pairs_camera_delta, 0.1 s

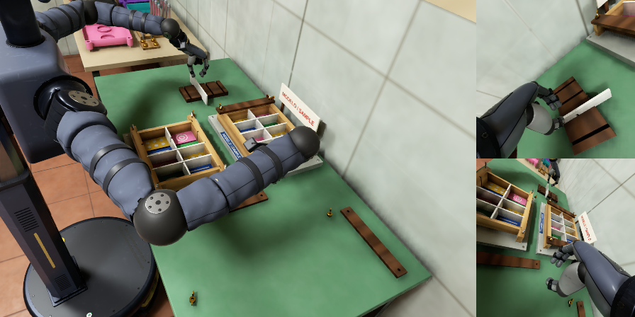R 94 39 891, -9 73 68, -3 -69 73, 30, tips 15 24 124, 24 69 125, 6 69 125, -10 40 66, -21 39 60. L -170 -357 1409, -9 72 68, -90 24 -37, 19, tips 15 -30 125, 24 -64 125, 7 -64 126, -10 -40 66, -21 -39 59. Base. Camera 801, 9 -73 -68

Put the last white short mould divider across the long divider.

R: position x=+0 y=+0 z=+0 rotation rx=+0.0 ry=+0.0 rz=+0.0 grip=-1 thumb thumb_x=+0 thumb_y=+0 thumb_z=+0 index index_x=+0 index_y=+0 index_z=+0 middle middle_x=+0 middle_y=+0 middle_z=+0 ring ring_x=+0 ring_y=+0 ring_z=+0 little little_x=-1 little_y=+0 little_z=-1 | L: position x=-2 y=+4 z=+4 rotation rx=-0.2 ry=-0.1 rz=-0.3 grip=+1 thumb thumb_x=-1 thumb_y=+0 thumb_z=+0 index index_x=+0 index_y=+0 index_z=+0 middle middle_x=+0 middle_y=+1 middle_z=+0 ring ring_x=+0 ring_y=+0 ring_z=+0 little little_x=+0 little_y=+0 little_z=+0 | base forward=+0 left=+0 turn_left=+0.0
